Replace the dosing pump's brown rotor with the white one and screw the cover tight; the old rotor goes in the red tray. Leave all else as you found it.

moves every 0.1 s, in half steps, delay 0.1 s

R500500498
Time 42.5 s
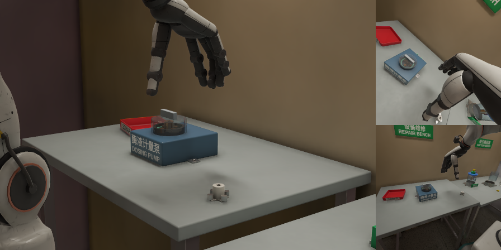C513 R497544556500600500571499570136t521485675i530648677m506649678r482650673l460647646e419479443

hold
Ri501500500m501500500r500485502l500497502
Ri503500500m502500500r501441491l502469509
Ri503500500m503500500r502416458l509424494
Rr503430424l511414454
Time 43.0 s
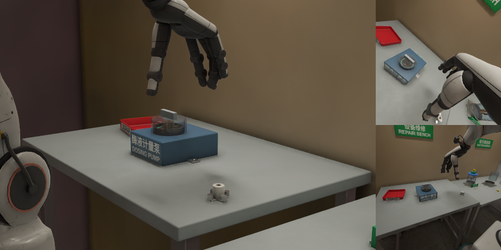C513 R497544556500600500571500570136t521485675i532648677m507649678r483608670l461626654e419479443

Rr501468434l507445436
Rr501494466l501486451
Ri501500500r501500492l499502478
Ri501498501r501500497l501501492
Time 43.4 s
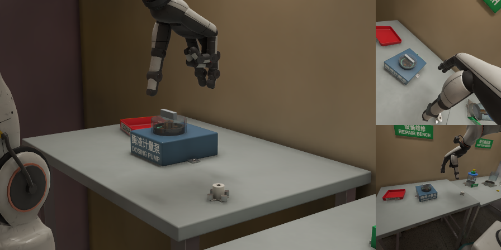C513 R497544556500600500571499570136t521484675i533648677m509649678r485556596l469555589e419479443

R500500504500496500500t500505501i500492501m500495500l501500495
R497502514500492500500l501500498
R493506530500482500500t500504501i500495500m500495500
R492512543500472500500t500505501m500495500
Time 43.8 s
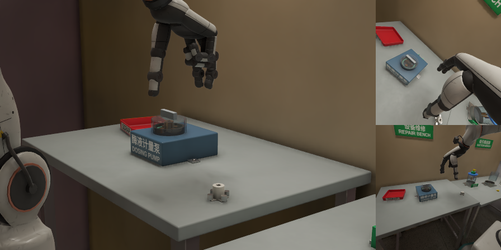C513 R496545559500600500568500574132t521489676i533640678m509645678r486557594l470555585e420479444

R489514553502468500500t500506501i500499500m500498500l500500499
R489514557502466502500t500517503i500493502m500494501r500501497l500501497
R489514559502464502500t500503500i500498500m500498500r500501500l501500500
R489514557502464500500t500510502i500494501m500493500r500501498l501501498
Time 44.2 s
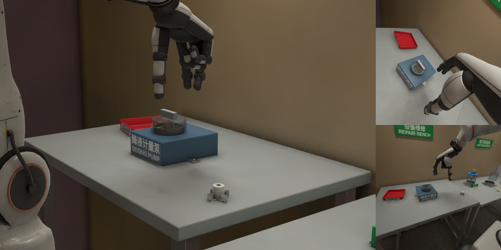C513 R494548572500600499545501590115t521501679i533635679m509639678r486557592l470556583e427478454

R487514557502464500500t500492498i500505499m500501499r500500502l501500502
R487514557504466502500i500504499l500500501
R487516557504466502500
R489518557504464500500
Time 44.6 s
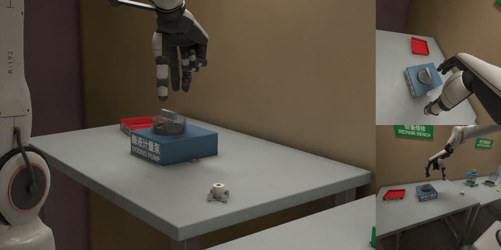C513 R491552585500600499520501598124t521494677i534639678m509639678r486557594l470556585e434478465

R489522555502464500500
R489526553502466502500
R488532545502466502500
R491540535502466502500
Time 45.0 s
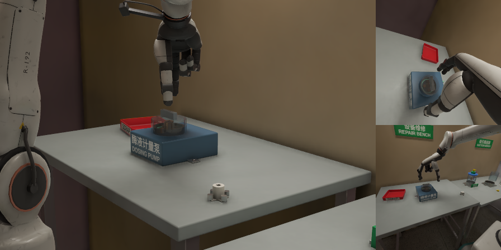C513 R488558596501600499493501600125t521493677i534639678m509640677r486557594l470556585e441481477

R494538522504472502500
R499530510504480502500
R500516500502490500500
R498506498502496500500
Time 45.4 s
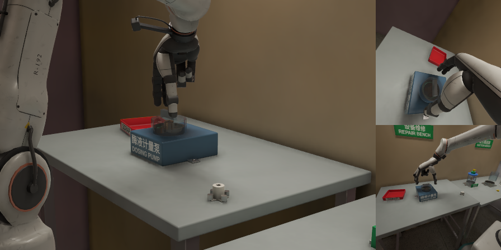C513 R488565600500600500477500597125t521493677i534639678m509640677r486557594l470556585e445483483

R498500498
hold
hold
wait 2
R499496494
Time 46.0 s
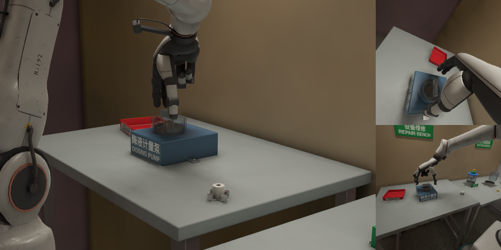C513 R488565600500600500477500597125t521493677i534639678m509640677r486557594l470556585e445483483

hold
hold
hold
R502508500t500503500i500496500m500496500
R502518500498500500500t500509500i500490500m500490500
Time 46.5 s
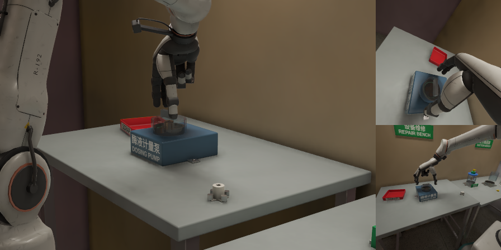C513 R488565599500600500477500597125t521493677i534639678m509640677r486557594l470556585e445483483

R502528500t500512500i500488500m500487500
R502528500t500512500i500488500m500487500
R502524500t500511500i500488500m500488500
R500516498t500511500i500488500m500488500
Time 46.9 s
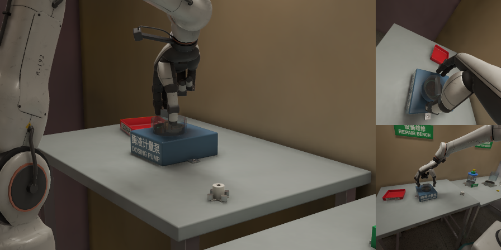C513 R488571600500600499477501597096t522507677i533625678m509624677r486557594l470556585e447484485

R500510498t500510500i500488500m500488500
R500504496t500510500i500501500m500501500
Rt500512500i499494500m500495500r500500498l500500498
Rt501528497i499486499m500487498r500500496l501500496
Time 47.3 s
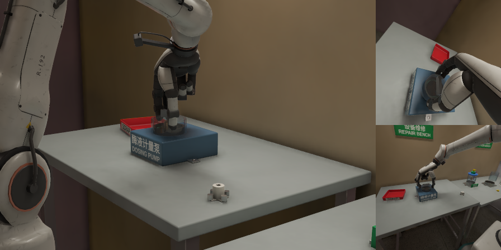C513 R488572600500600500477500597084t522514677i534619678m509620678r486557594l470556585e447484485

Rt502540493i498477498m500478496r500500496
Ri498478498r500500496l501501496
Rt502541492i498476497m500477495r500500496l501501496
Rr500501496
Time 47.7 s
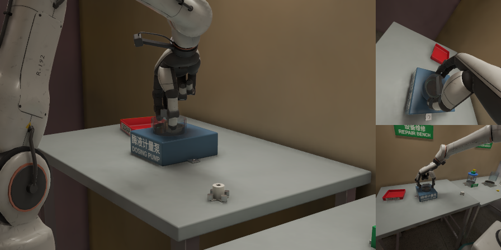C513 R488572600500600500477500597081t522516677i534618678m509618678r486557589l470556580e447484485

Rr500501496l500501497
Rr500501496l500501497
R500502496500498500500
R500502496500486500500r499501496l500501497
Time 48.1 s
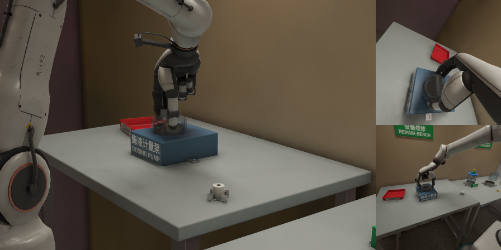C513 R488572600500600500477500597081t522516677i534617678m509618677r486558584l470558576e447484485

R498502496500472500500
R498502496500458500500
R498502496500448502500r500502499l500501499
R498502496498440502500
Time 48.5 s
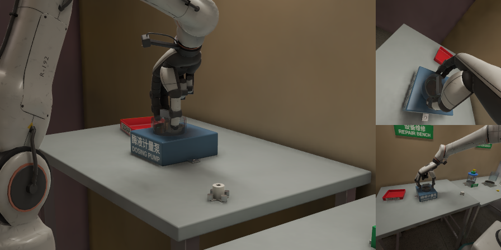C513 R489572600501600500456500590081t525516677i533617678m508618677r486558580l469559573e451487490

R498502496498436502500
R498502496500442502500t498542492r499502499
R498502496500452502500
R500502498498470502500
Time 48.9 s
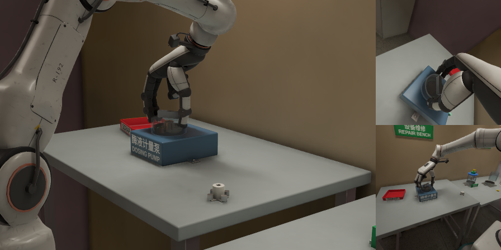C513 R488572600501600501423500564081t521515677i534617678m509618677r486561580l469560572e459494500

R500502498
hold
hold
R500500498500492500500t501522498i499489499m500489498
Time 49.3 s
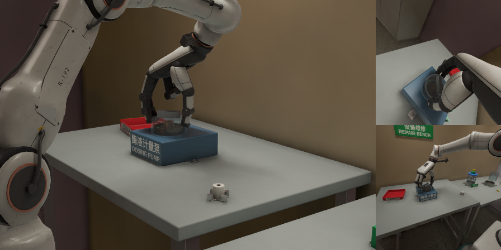C513 R488572600500600500418500557081t521515677i534616678m509618677r485561579l469560572e460496501

R500498498500486500500t501500500i500500501m500499500
Rt500499500i500501500m500501500
Rt499499500i500501500m500502500
R500498496t499499500i500502500m500502500
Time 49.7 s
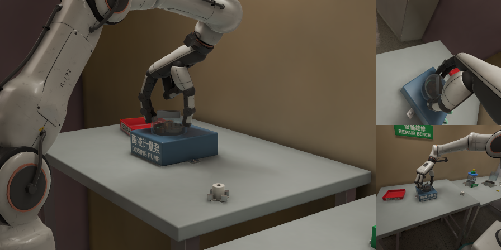C513 R488572600500600500415500552086t521512677i534619678m509620677r485561579l469560572e461497503

Rt499498500i500503500m500502500
Rt500492500i500509500m500509500r500497504l501497503
Rt500489500i500512500m500513501r501496505l500498504
R498492498t500486500i499515500m500516500r500498509l501497508
R498476498t500488500i499513500m500513500r500499505l501500505
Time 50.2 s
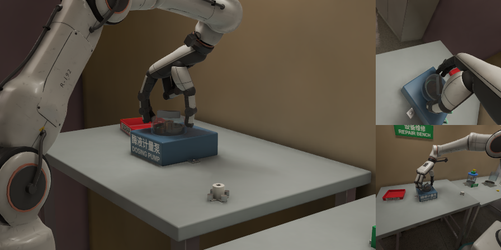C513 R488572600500600500415500552106t521503677i534630678m509631678r486558584l469557576e461497503

R497466506i500508500m500507500l501500503
R489474529m500502500r500500503l501500502
R481490553r500500503l500500502
R478498562r500500503l500500502
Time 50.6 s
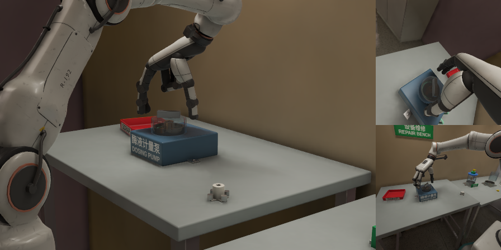C513 R487567603500600500415500552126t521493677i534640678m509640678r486557588l469557580e461498505

R475498560r500500503l500500502
R458496546502506500500r500500503
R443496533502514500500
R436496518502516500500l501499501
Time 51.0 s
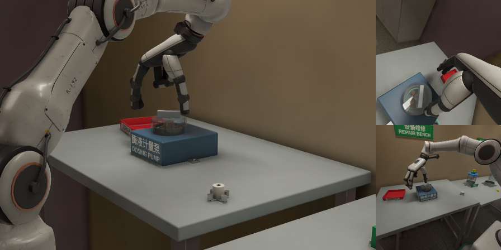C513 R479567616500600499416501554126t521493677i534640678m509640678r486557593l469556583e459504513

R440496503502516500500
R448496473504516500500l501499501
R469494447504514500500
R502494434502514500500t503500500
